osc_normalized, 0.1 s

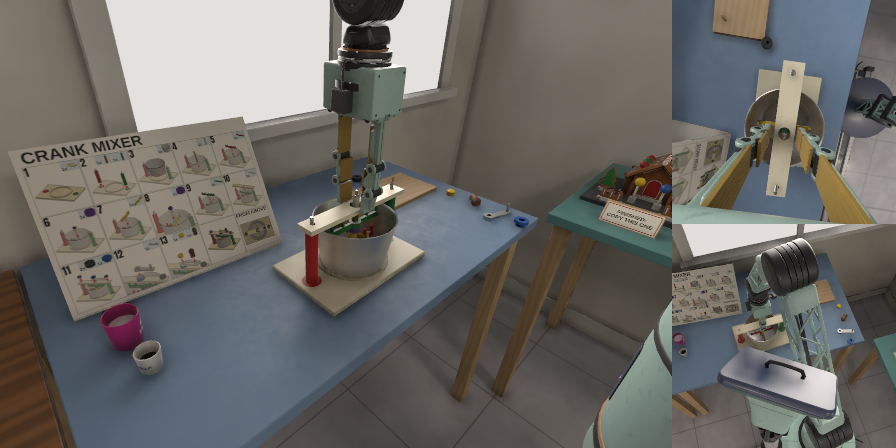R 571 289 167, 0 0 -100, -94 -34 0, 50. Base. Camera -10 607 488, 78 -37 -51, -41 -91 3

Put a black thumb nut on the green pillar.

[-0.001, -0.001, 0.094, 0.000, 0.000, 0.000, 0.43, 0.000, 0.000, 0.000]
